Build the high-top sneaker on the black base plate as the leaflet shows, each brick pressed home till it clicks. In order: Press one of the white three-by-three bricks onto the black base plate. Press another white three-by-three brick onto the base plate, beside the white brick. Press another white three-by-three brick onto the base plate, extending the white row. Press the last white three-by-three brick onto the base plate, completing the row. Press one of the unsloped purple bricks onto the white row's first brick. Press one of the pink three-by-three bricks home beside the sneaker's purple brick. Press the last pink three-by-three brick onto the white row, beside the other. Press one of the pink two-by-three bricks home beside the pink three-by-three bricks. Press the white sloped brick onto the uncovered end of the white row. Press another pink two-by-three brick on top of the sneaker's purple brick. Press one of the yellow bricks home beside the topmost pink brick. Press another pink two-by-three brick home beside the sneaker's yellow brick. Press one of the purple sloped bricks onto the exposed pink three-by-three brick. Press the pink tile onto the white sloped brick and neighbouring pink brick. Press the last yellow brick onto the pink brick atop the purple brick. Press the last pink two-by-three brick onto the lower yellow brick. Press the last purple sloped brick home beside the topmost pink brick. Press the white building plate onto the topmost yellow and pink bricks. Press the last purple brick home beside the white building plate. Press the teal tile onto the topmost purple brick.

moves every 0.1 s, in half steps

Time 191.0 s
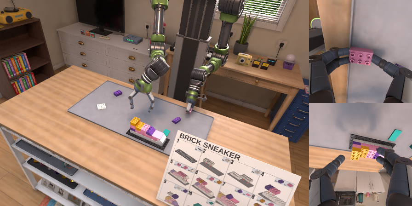C536 R495661456495594465598497479076t500453645i512546647m488546646e511625553 L568692493500600500463500407042t500530630i512471633m488470632e622639577

R518500528456604462500 Lt500483490
R518504528454600455500 Lt500484491
R518504526451596449500 Li500512495m500513495
R518504526451592443500
R518504528451588435500
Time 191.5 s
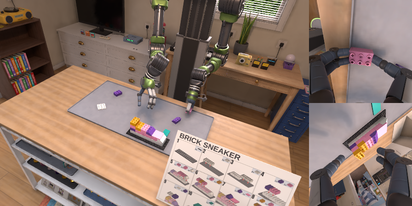C536 R499660462491579439555453431076t500453645i512546647m488546646e511631563 L568692493500600500463500407041t500530629i512471631m488471630e622639577

R519502532457584429500
R521504538465582420500 L499504498
R523504544477582417500
R523506552488580412500
R523506558500580413500 L495498497
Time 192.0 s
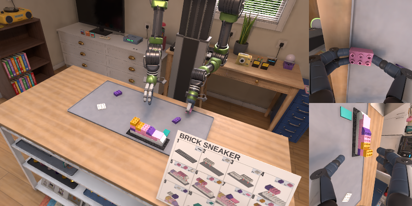C536 R504660471492570429475429434076t500453645i512546647m488546646e509637577 L568693493500600500463500407041t500530628i512471631m488471630e622639577

R524506564511580414500 L492484494
R526506570523582419500 L474462482500502500500
R524508572532584422500 L450444462500506500500
R523510575539586431500 L422434443500508500500
R521512575545588438500 L398436425500508500500
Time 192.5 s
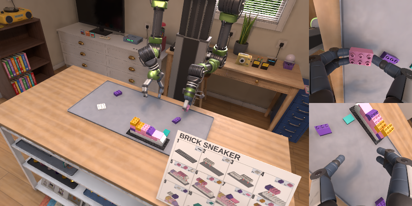C536 R510661487496585447412472462076t500453645i512546647m488546646e507639586 L560683487500600500460500408041t500530628i512471631m488471630e618641570

R522514577547592445500 L383442416500508500500
R522516577551596452500 L376448412502506499500
R522518577552596463500 L373454411502506499500
R521520573553590475500 L371460410
R517522562550574484500 L370466408500504500500
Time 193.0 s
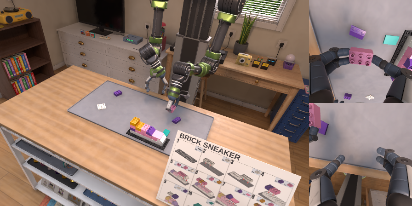C536 R514664504498598483403502523076t500453645i512546647m488546646e508641594 L534672469501600501456501410041t500530628i512471631m488471630e598640545

R511522545543550492500 L370470406
R505518526532528497500 L370474406
L369478404
L370484408
L378490412t500484494i500512495
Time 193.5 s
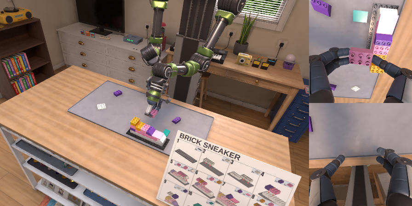C536 R515667509499600501408499540076t500453645i512546647m488546646e509641593 L510667451501600501455502411041t500530628i512471631m488471630e575628524

L396500425
L422510445
R499504498 L452518464
L476526480
L490526488
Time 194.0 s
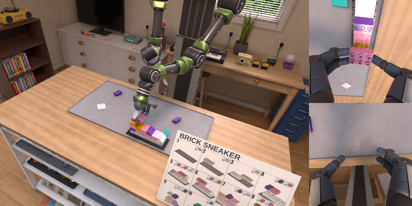C536 R515667509499600501408498540076t500453645i512546647m488546646e509641593 L495668441501600501455502411041t500530629i512471630m488471630e563615513

L496524495
L498516494
hold
hold
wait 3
L496506495
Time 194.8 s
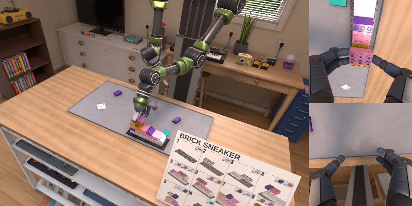C536 R515667509499600501408499540076t500453645i512546647m488546646e509641593 L495671441501600501455501411041t500530629i512471630m488471630e563615513

L498506494
hold
L498506494
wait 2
L497514497506498498500
L497524497509496495500
L495532497509496495500
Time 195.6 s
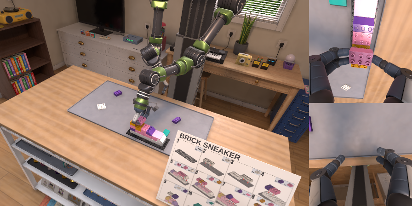C536 R515667509499600501408498540076t500453645i512546647m488546646e509641593 L495672441501600503456503410041t500530629i512471630m488471630e562614512

L493532498
L493528496
L495522495
L496518495
L497516497
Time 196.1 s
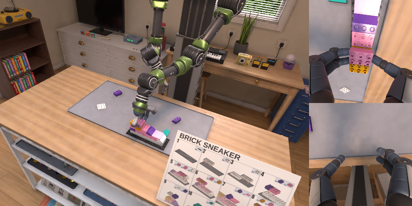C536 R515667509499600501408499540076t500453645i512546647m488546646e509641593 L495676441503600505457506410041t500530629i512471630m488471630e561612511

L497516497
L497516497
L496522493502500499500
L495528491504500499500
L495532491
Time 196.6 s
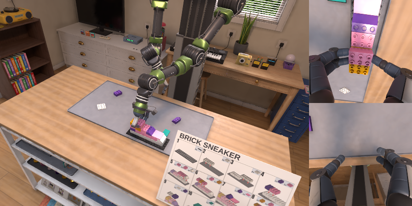C536 R515667509499600500408498540076t500453645i512546647m488546646e509641593 L495677441502600505457506410041t500529628i512471630m488471630e560611510

L496538495t500486495m500514495
L496534495500500500500
L499528496498500501500t500485493m500514496
L499518496
L499508496
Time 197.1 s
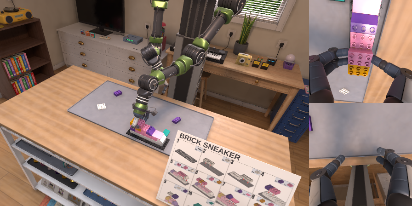C536 R515667509499600500408498540076t500453645i512546647m488546646e509641593 L495678441502600504457505410041t500528627i512470629m488470629e560611510

L499506496501500498500
hold
hold
hold
hold
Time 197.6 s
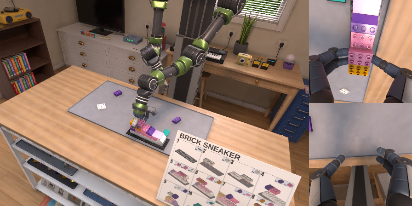C536 R515667509499600501408499540076t500453645i512546647m488546646e509641593 L495678441503600505457506410041t500528628i512470629m488470629e560611511

L497508497
L497506497t500492497i500507499m500507499
Lt500499500i500501500m500501500
L497504497t500501500i500499500m500499501
L496504495t500502501i500497502m500497503
L496502495t500503503i500496505m500496505
L496498495t500503504m500496505
L498490494t500503504
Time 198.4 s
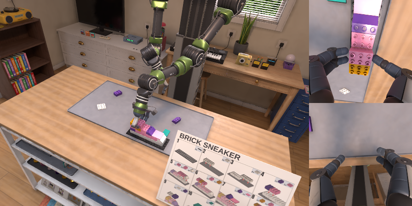C536 R515667509499600501408499540076t500453645i512546647m488546646e509641593 L495677441503600505457506410050t500533631i512466634m488465634e561612511

L502476493t500502503i500499501
L518454484500494500500t500502502i500499501
L544430473500486500500t500502502
R504500493500496500500 L579420457500478500500i500499501
R510494485500488500500 L611426444500470500500
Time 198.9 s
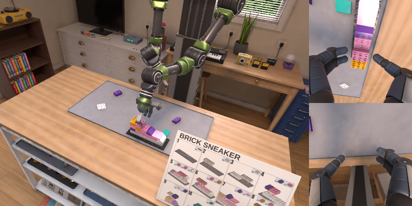C536 R515667509499600501408499540076t500453645i512546647m488546646e509641593 L499668439502600505461505408055t500536634i512465635m488464635e564615511

R524492468498474501500 L635442435500464500500
R539496446496454501500 L646458428500460500500
R556504424494436502500 L652472426499458498500
R567512406490424501500 L653484424499456498500
R573520398486418502500 L654494426499456498500
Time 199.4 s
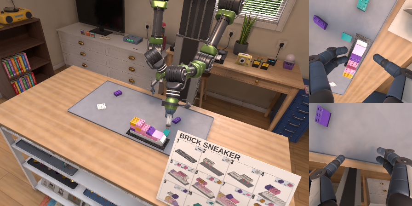C536 R524666498498600497400498507076t500453645i512546647m488546646e509638580 L531656424500600504490504401055t500537635i512464636m488464635e577619507

R575526396482418501500 L654502426498456499500
R575532398482418501500 L654510426498456499500
R575536398482420503500 L654518426498456499500
R572542403491422505500 L648530427498458499500
R567550413504426507500 L635544433498462499500
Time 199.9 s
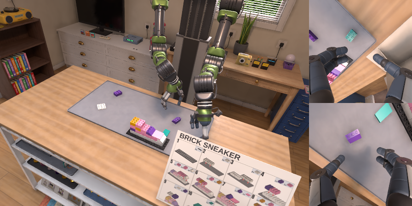C536 R538671479501599486410494456076t500453645i512546647m488546646e515628559 L560657411499600503518503402055t500537635i512464636m488464635e588619501

R552550435515440508500 L607552445499470498500
R533542464523460508500 L572552461499480498500
R515530486522480506500 L538542479
hold
L501512498498498499500
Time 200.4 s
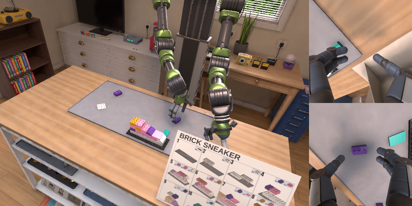C536 R547679469499600498431498428076t500453645i512546647m488546646e521612539 L579666402499600503535503406055t500537635i512464636m488464635e594617498

R498506499
hold
hold
R499518496t500504500i500496500m500496500
R499528496500498500500t500505500m500495500
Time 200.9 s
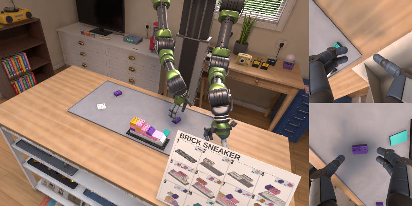C536 R547679469499600499431498428076t500453645i512546647m488546646e521612539 L579667402499600502536502407055t500537635i512464636m488464635e594618498

R499542496t500505500i500495500m500495500
R499548496t500505500i500495500m500495500
R498552494t500505500i500495500m500495500
R498548492i500495500
R500538492t500507500i500495500m500495500
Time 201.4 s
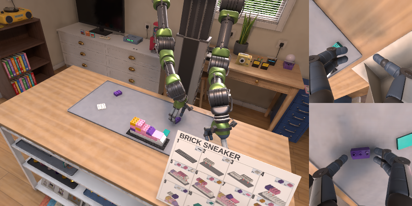C536 R547688470499600499431498427061t500461645i512539647m488538646e521609537 L579667402499600502535502407055t500537635i512464636m488464635e594618498

R500528492t500501500i500498500m500499500
R500518492
hold
hold
hold
Rt500504500i500496500m500496500
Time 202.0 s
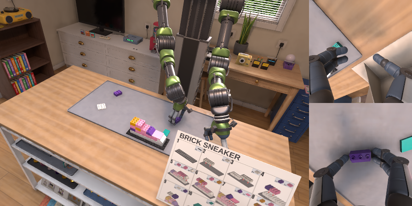C536 R547691470499600498431498427057t500462645i512537647m488537646e522608535 L579667402499600502535502407055t500537635i512464636m488464635e594618498

Rt500512500i500488500m500488500
Ri500488500
Rt500508500i500493500m500493500
Rt500507498i500495498m500496499
R498508492t500517495i500488496m500489497
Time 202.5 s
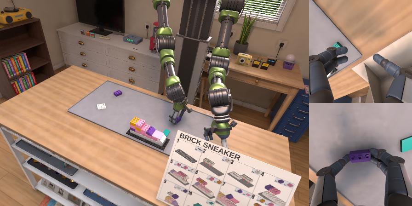C536 R547690470499600499431498427044t500468646i512529647m488530647e522608535 L579667402499600502535502407055t500537635i512464636m488464635e594618498

Rt500526490i500481493m500481494
Ri500480494
Rt500526491i500478494m500479494
Rt500525492
R498504492498500499500
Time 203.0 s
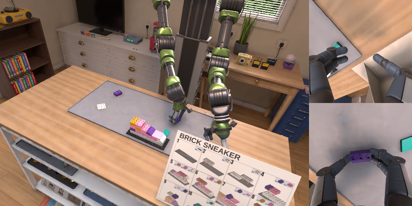C536 R547691470499600498431498427041t500471644i512529646m488530646e522608536 L579667402499600502535502407055t500537635i512464636m488464635e594618498

R497494488491496498500
R495480483482488497500
R486462471468466497500
R476452459456442500500
R462450446450420508500
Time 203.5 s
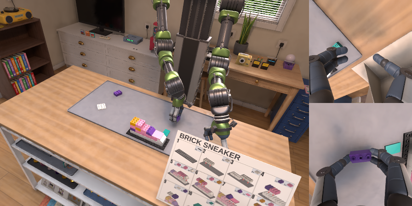C536 R545684465503598479448483416041t500471645i512529647m488529646e520615543 L579667402499600502535502407055t500537635i512464636m488464635e594618498

R456452440449406518500
R450458439456398529500 L496504495
R447462444467392538500
R445466451482390547500
R443468458498390551500
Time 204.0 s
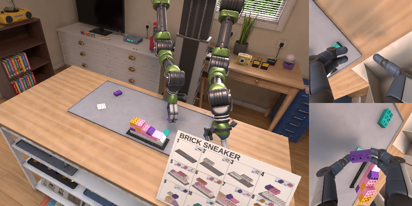C536 R534674453507590458524458413041t500471645i512529647m488529646e520617544 L579667402499600502535502407055t500537635i512464636m488464635e594618498

R440470465512390551500
R440472471522390548500
R441474473527388544500
R441476473529386538500
R440478471528384532500
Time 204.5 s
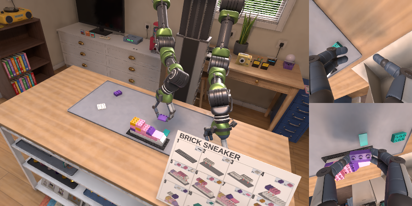C536 R523668448505597478589486458041t500471645i512529647m488529646e521609537 L579667402499600502535502407055t500537635i512464636m488464635e594618498

R440482471526382526500
R441484469522380521500
R441488467519378517500
R440490465516378512500
R442494462511378509500
